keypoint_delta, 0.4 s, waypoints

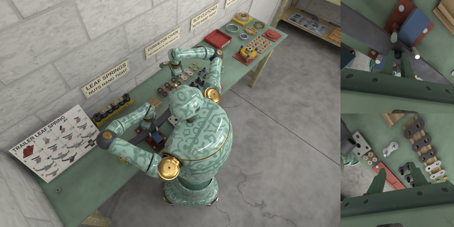R 32 1028 915, 0 100 0, -36 0 93, 55. L -128 1156 611, 0 100 0, 38 0 93, 16. Base. Camera 1268, 0 85 53, 100 0 0

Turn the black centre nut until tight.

R500499500499501500498501499 L500500500503499477496499523 B500500500
